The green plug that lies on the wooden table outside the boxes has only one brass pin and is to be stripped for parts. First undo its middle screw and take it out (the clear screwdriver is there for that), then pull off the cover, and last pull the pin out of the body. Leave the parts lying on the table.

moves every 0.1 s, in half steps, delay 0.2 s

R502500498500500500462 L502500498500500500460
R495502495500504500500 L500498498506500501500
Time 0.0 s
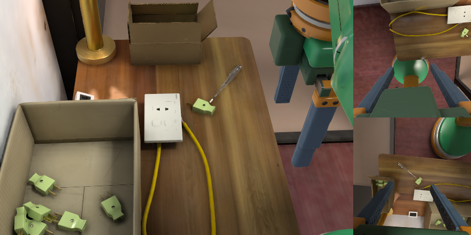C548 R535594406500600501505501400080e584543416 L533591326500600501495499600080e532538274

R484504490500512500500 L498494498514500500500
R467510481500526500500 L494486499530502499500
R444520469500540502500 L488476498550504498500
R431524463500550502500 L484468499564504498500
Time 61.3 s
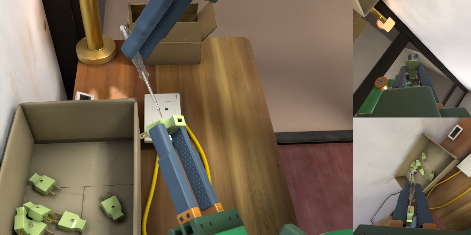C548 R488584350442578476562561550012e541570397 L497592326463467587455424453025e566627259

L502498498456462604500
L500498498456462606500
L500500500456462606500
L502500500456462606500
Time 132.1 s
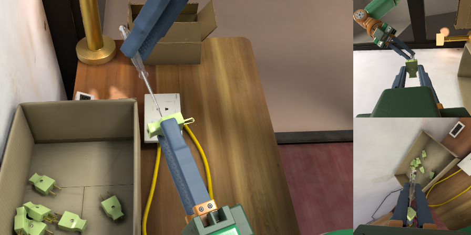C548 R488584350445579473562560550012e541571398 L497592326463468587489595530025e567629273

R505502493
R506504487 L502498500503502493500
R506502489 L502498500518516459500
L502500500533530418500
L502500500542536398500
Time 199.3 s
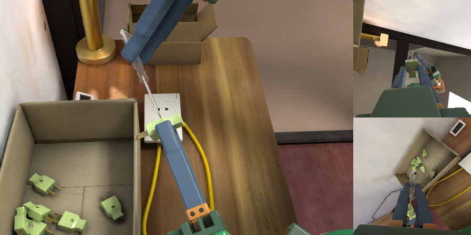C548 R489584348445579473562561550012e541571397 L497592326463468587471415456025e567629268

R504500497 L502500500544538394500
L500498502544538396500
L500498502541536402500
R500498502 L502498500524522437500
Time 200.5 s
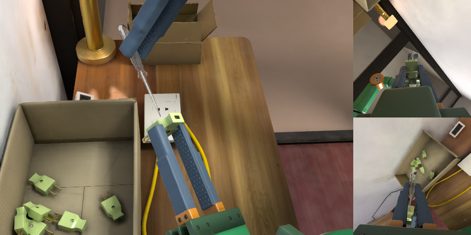C548 R488584350445579473562561550012e541571397 L497592326463467587446431451025e567630268

R502498498 L502500498456462606500
L502500498456462606500
L502500498456462606500
R502498500 L502500500456462606500
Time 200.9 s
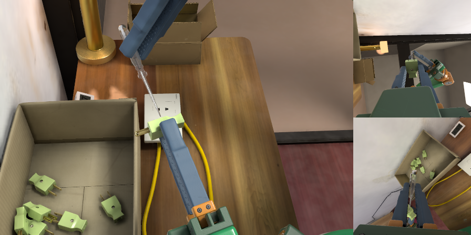C548 R488584350445579473562561550012e541571397 L497592326463467587515406470025e567630270

L500500500456462604500
L500498500456462604500
L502498498456462606500
L502500498457462608500
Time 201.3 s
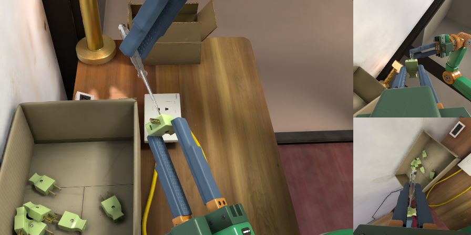C548 R488584350445579473562561550012e541571397 L497592326464468587581442512025e567630271

L502500498458462606500
L502500500458462606500
L502500500458462606500
L502500500456462606500
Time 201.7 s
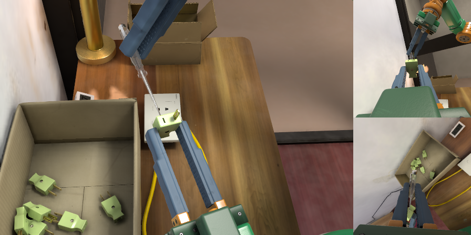C548 R488584350445579473562561550012e541571397 L497592326464468587587523545025e567629273

R502500500 L502498498456462606500
L502498498458462604500
L502500500461464599500
L502500500476478563500
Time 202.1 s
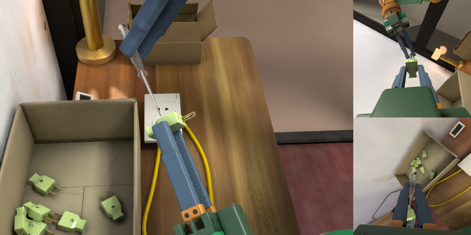C548 R488584350445579473562561550012e541571397 L497592326464468587528586543025e567629274

L502500498492492524500
hold
L502498500500500500500
hold
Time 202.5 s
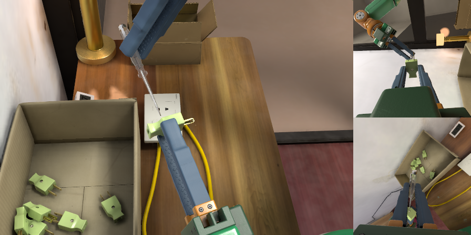C548 R488584350445579473562561550012e541571397 L497592326463467587488595531025e567630274

hold
R505502493 L502500498
R508504489 L502500498503502493500
R506502489 L502500498517516457500e499498506
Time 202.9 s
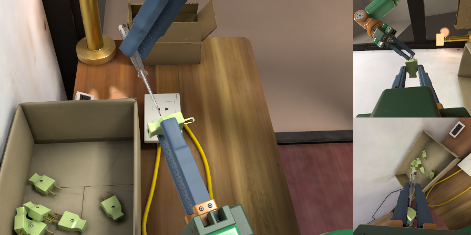C548 R488584350445579473562561550012e541571397 L497592326463468587489595530025e567630274

R503500493 L502500500533530418500
L502500500541536400500
L500500500542536396500
L500498500544538394500
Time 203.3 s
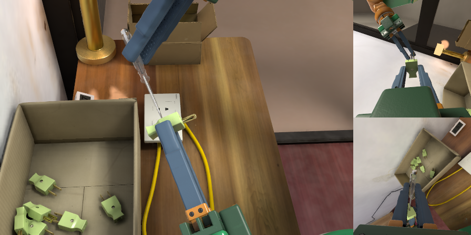C548 R489584348445579473562561550012e541571397 L497592326463468587540579546025e567629275

R503498495 L502498500544538394500
L502498500544538394500
L502500500544538394500
R502500498 L500500502544538396500
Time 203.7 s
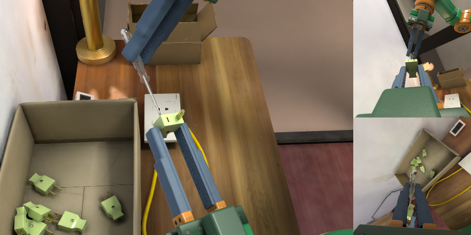C548 R489584348445579473562561550012e541571397 L497592326463468587588520544025e567629274

L500498502542538396500
L502498502542540394500
L502498500544540394500
L502500500544538396500
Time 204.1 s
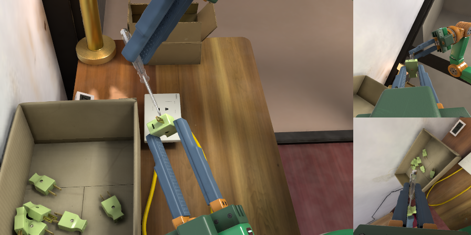C548 R489584348445579473562561550012e540571397 L497592326463468587573432506025e567629271

R502502498 L500500500544538394500
L500498502544538394500
L502498502544538394500
L502498500542538396500e499500496
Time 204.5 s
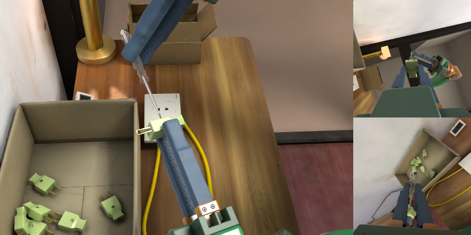C548 R489584348445579473562561550012e540571397 L497592326463467587512405470025e567629270

L500498500544538394500
L500498502544538394500
R504500497 L502500502544538394500
L502500502544538394500
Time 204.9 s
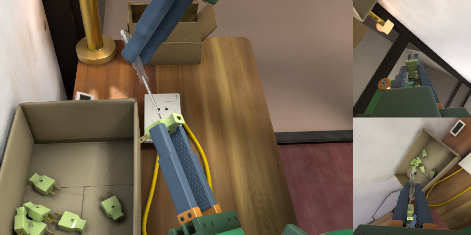C548 R489585348445579473562561550012e541571397 L497592326463468587436441451025e567629268

L500500500539534403500
R502498502 L500498500526522437500
R499496506 L500498500508506485500
R497496509 L502498500484486541500
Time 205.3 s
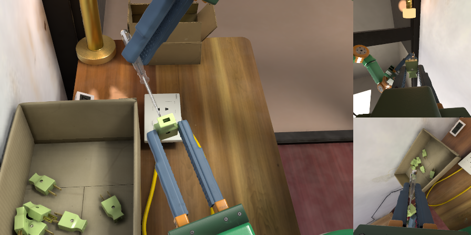C548 R489585348445579473562561550012e541571397 L497592326463468587407514466025e567629265

R497496507 L502498500465470583500
L502500500458462602500
L502500500458462606500
L502500498456462606500
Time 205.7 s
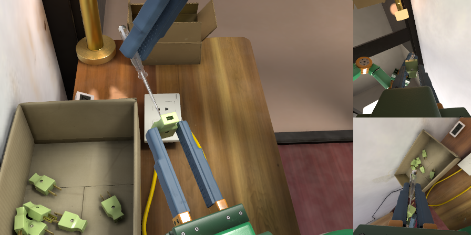C548 R488584350445579472562561550012e541571397 L497592326463468587414476454025e567629266

L502498500456464604500
L502498500456464606500
R500498498 L502500498458462606500
L502500498458462606500
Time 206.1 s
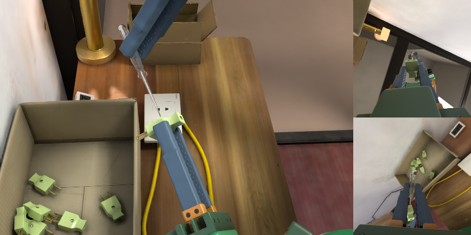C548 R488584350445579473562561550012e541571397 L497592326463468587474414457025e567629269

R502498500 L500500500456462606500
R504498499 L500498500456462604500
L502498498456460606500
L502500498456462606500
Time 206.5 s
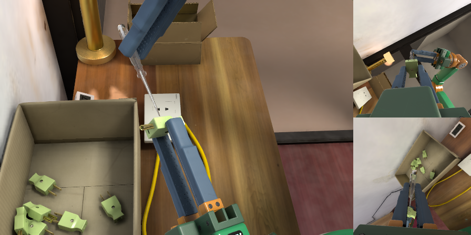C548 R488584350445579473562561550012e541571397 L497592326464467587553416491025e567629271

L502500500456462606500
L502500500456462606500
L502500498458462606500
L502500498458462606500
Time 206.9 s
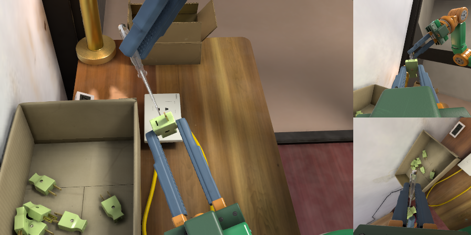C548 R488584350445579473562561550012e541571397 L497592326464468587593481532025e567629272

L502500500456462606500
R504500499 L502498500456462604500
L500498498456462606500
R502500500 L502500498459462608500
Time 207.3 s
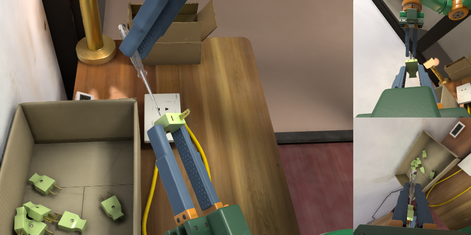C548 R488584350445579473562561550012e541571397 L497592326464468587564560548025e567629273

L502500500461464599500
L502500500476476563500
L502498500492492524500
hold
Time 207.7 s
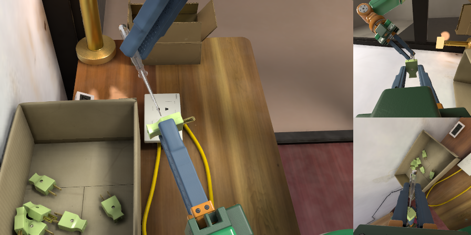C548 R488584350445579473562561550012e541571398 L497592326463468587493594532025e567629274

hold
R505502493 L502500498
R508504487 L502500498503502493500
R506502489 L502500498517516457500e499498504
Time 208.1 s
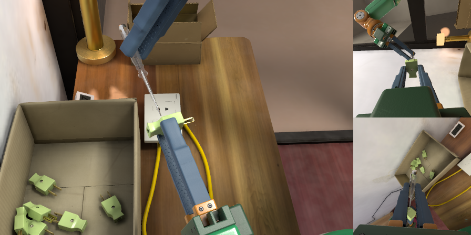C548 R488584349445579473562561550012e541571397 L497592326463467587488594531025e567629275

R503500493 L502500500533530418500
L502500500540536398500
L502498500544538394500
L502498502544540394500
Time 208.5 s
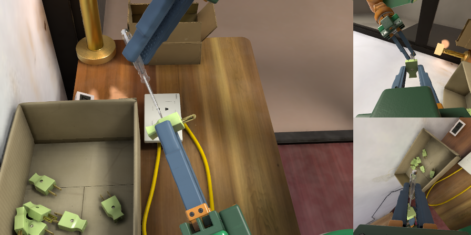C548 R489584348445579473562561550012e541571397 L497592326463468587540579546025e567629275

R502498498 L500498502544538394500
L500500500544538394500
L500500500544538394500
L502500500544540394500
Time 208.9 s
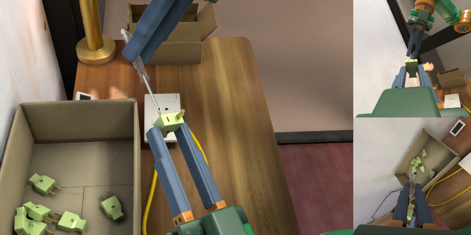C548 R489584348445579473562561550012e540571397 L497592326463467587590509542025e567629273

R501500496 L502498500544538396500
L502498502544538396500
R502500498 L502498502542538396500
L502498502544540394500e496500499
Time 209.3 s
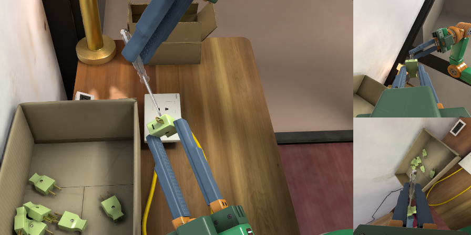C548 R489584348445579473562560550012e540571397 L497592326463467587574433506025e567630272

R502502498 L500498502544540394500
L500498502544538394500
L502498500544538396500
L502498500544538394500
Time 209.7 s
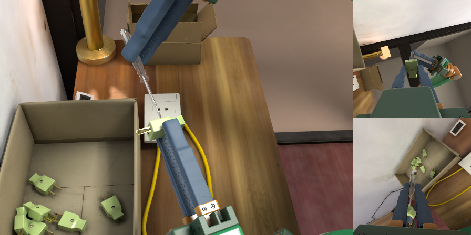C548 R489584348445579473562561550012e540571397 L497592326463468587512405470025e567630271

L500500500544538394500
R504500497 L500500502544538394500
L500498502544538396500
L502498502544538396500
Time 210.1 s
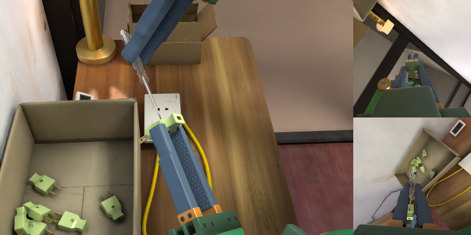C548 R489585348445579473562561550012e540571397 L497592326463467587436441451025e567629268

R504500497 L502498502541536400500
R502498502 L502498500524522437500
R499496506 L500498500506506485500
R497496509 L500498500484486541500
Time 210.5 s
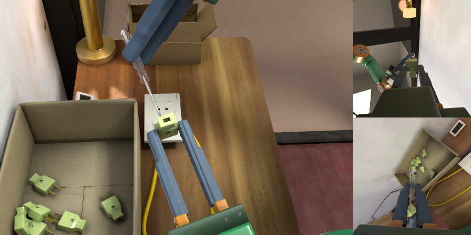C548 R489584348445579473562561550012e541571397 L497592326463468587407517467025e567629265

R497496507 L502500500467470582500
L502500500460462602500
L502498500458462604500
L502500498456462604500
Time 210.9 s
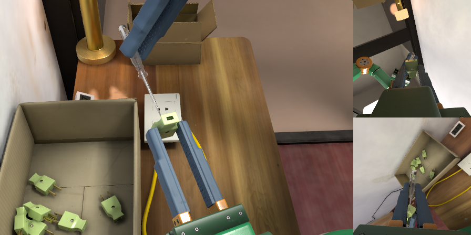C548 R488584350445579472562561550012e541571397 L497592326463467587414476454025e567629266

L502500498456462606500
L502500500456462606500
R500498498 L500498500456462606500
L502498500456464604500
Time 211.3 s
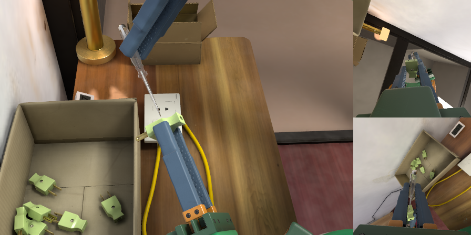C548 R488584350445579473562561550012e541571397 L497592326463467587474414456025e567630269

L502500498456462604500
L502500498457462608500
R504498499 L502500500456462606500
L500500500456462606500
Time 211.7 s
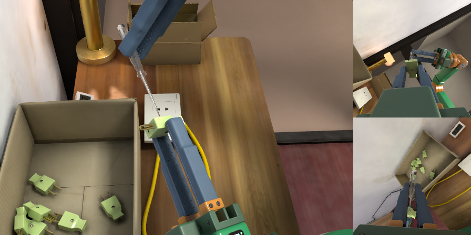C548 R488584350445579473562561550012e541571397 L497592326464467587561421496025e567630271

L502500498456462606500
L502500498458462606500
L502498498458462606500
L502498500456462606500
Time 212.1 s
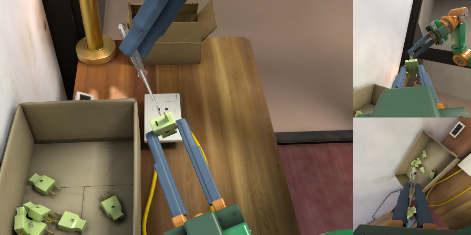C548 R488583350445579473562561550012e541571397 L497592326464468587593481531025e567629272

R504500499 L502500500456462606500
L502500500456460606500
R502500500 L500500498458462606500e500500514
Re502494502 L502498498458462606500
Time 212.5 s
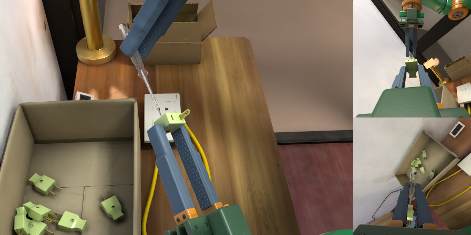C548 R488584350445579473562561550012e541571397 L497592326464468587563560548025e567629273

L502498500459464600500
L502500500476478563500
L502500498492492524500
R502500498
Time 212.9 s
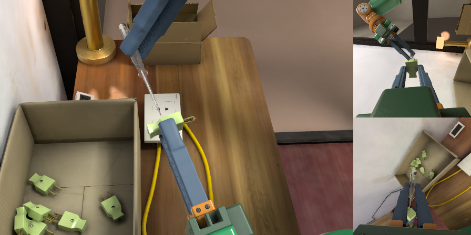C548 R488584350445579473562561550012e541571398 L497592326463468587493595532025e567629275

hold
hold
R505502493
R506504489 L502500500503502493500
R506502489 L502500500517516457500
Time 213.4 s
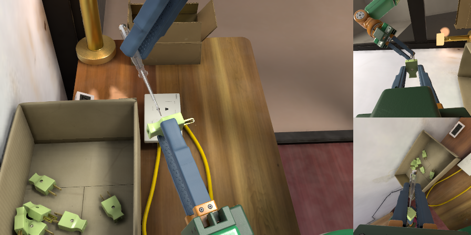C548 R488584350445579473562561550012e541571398 L497592326463467587488595530025e567629276

L502500500533530418500
R503500495 L500498500540536398500
L500498500542538396500
L502498500544538396500
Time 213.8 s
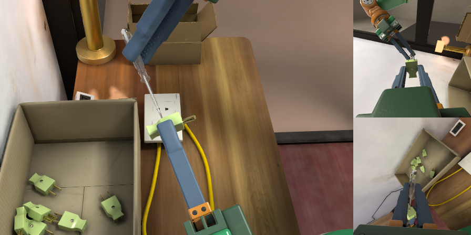C548 R489584348445579473562561550012e541571397 L497592326463468587531584544025e567629275

R501500496 L502498502544538394500
L500500502544538394500
L500500502544538394500
L502498502544540394500
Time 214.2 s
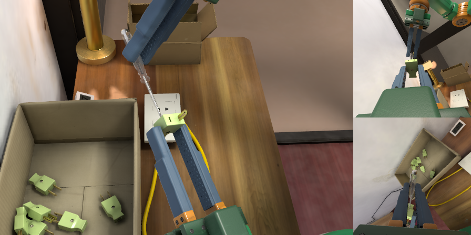C548 R489584348445579473562561550012e541571397 L497592326463468587583530546025e567629274

L502498502544540394500
L500498502542538396500
R502500498 L500500502542538396500
L502500502544538394500e498500500
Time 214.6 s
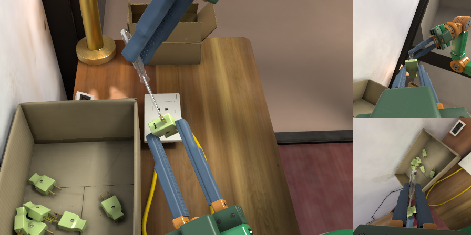C548 R489584348445579473562560550012e541571397 L497592326463467587584448516025e567629272

L502498502544538394500
L502498502544538396500
L500498500544538394500
L500500500544538394500
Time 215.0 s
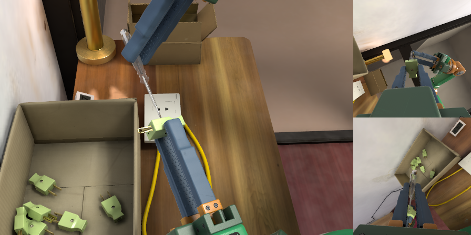C548 R489584348445579473562561550012e541571397 L497592326463468587523406475025e567630271

L502500502544538396500
R504500497 L502500502544538394500
L502498502544540394500
L500498500544538394500
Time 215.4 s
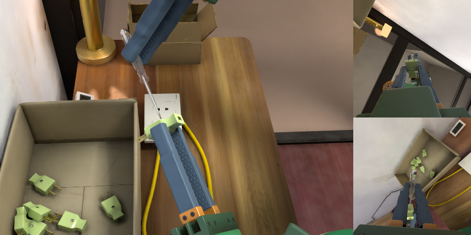C548 R489584348445579473562560550012e541571397 L497592326463467587444433451025e567630269

R502500500 L502498502541536400500
R500498502 L502498502525522439500
R499498506 L502498502506506485500
R499496508 L500500500484486541500
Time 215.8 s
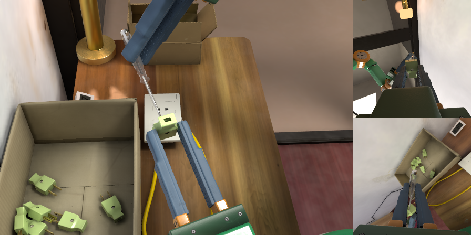C548 R489584348445579473562561550012e541571397 L497592326463468587407509464025e567629265

R499496506 L502500498467470584500
R498498502 L502500498460462602500
L502498500458462604500
L500498500456462606500
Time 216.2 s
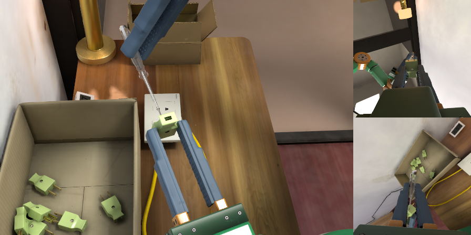C548 R488584350445579472562561550012e541571398 L497592326463467587415475454025e567629267

R502498498 L502500500456464606500
L502500498456462604500
L502500498456462606500
L502500498456462606500
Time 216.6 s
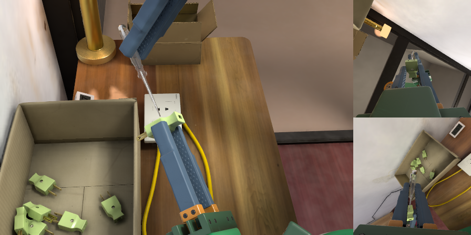C548 R488584350445579473562561550012e541571398 L497592326463467587465418454025e567629269

L502500500456462606500
L502498500456462606500
R502498500 L502498500456462606500
L500500498458462604500
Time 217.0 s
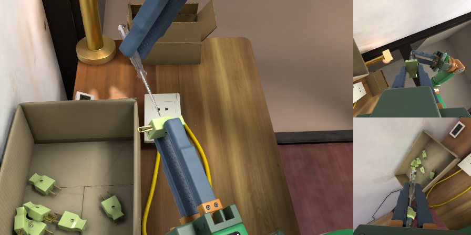C548 R488584350445579473562561550012e541571398 L497592326463468587544411486025e567630271

L502500498456462606500
R502498498 L502500498456462606500
R504498497 L502500500458462606500
L502500500458462606500
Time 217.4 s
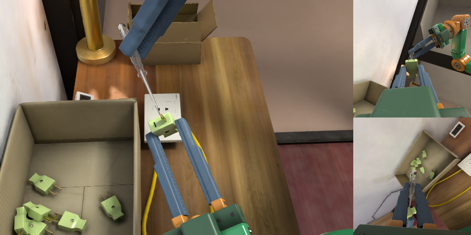C548 R488584350445579473562561550012e541571398 L497592326463468587593481532025e567629273

R502500500 L502500500456462606500
L502498498456462606500
R502500500 L500498498458462606500
L500500500458462606500
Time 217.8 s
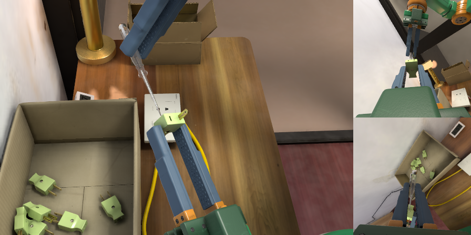C548 R488584350445579472562561550012e541571398 L497592326464468587564560549025e567629274

R502500500 L502500500459464598500
L502500498474476563500
hold
hold
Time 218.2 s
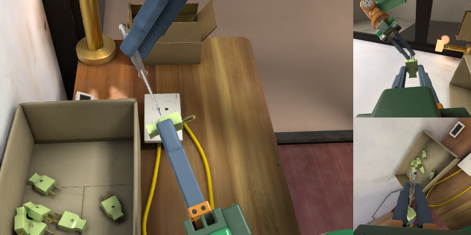C548 R488584350445579473562561550012e541571398 L497592326463468587500594534025e567629274

L502498500500500500500
hold
R504500497
R505502493
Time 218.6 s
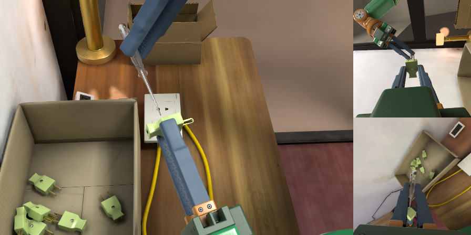C548 R488584350445579473562561550012e541571398 L497592326463468587489595530025e567629275

R506504487 L502500498503502493500e499498508
L502500498518516459500
R503500493 L502500500534530420500
L502500500542536398500
